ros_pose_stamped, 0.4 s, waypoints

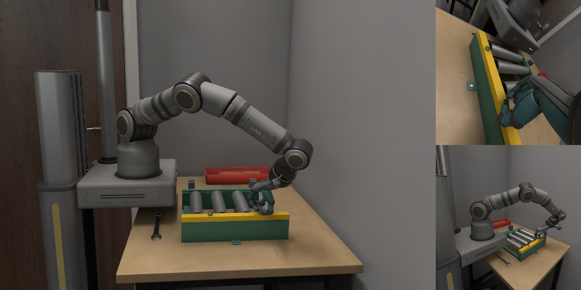R 414 -192 76, 0 0 -100, -58 81 0, 8, tips 14 24 90, 15 54 92, 5 37 62. Base. Camera 203 -1097 465, 10 97 -21, 100 -10 1
pose: {position: {x: 0.4144, y: -0.1922, z: 0.0757}, orientation: {x: 0.307, y: -0.952, z: -0.001, w: 0.001}}
gripper: {position: 0.0084}
thumb: {thumb_x: 0.0142, thumb_y: 0.0243, thumb_z: 0.0904}
index: {index_x: 0.0146, index_y: 0.0541, index_z: 0.0917}
middle: {middle_x: 0.0054, middle_y: 0.0365, middle_z: 0.0621}
base: {forward: 0.0000, left: 0.0000, turn_left: 0.000}

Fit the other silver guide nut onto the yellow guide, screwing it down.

pose: {position: {x: 0.4143, y: -0.1917, z: 0.0763}, orientation: {x: 0.296, y: -0.955, z: -0.001, w: 0.000}}
gripper: {position: 0.0018}
thumb: {thumb_x: 0.0143, thumb_y: 0.0279, thumb_z: 0.0904}
index: {index_x: 0.0152, index_y: 0.0463, index_z: 0.0918}
middle: {middle_x: 0.0054, middle_y: 0.0365, middle_z: 0.0622}
base: {forward: 0.0001, left: 0.0000, turn_left: 0.000}
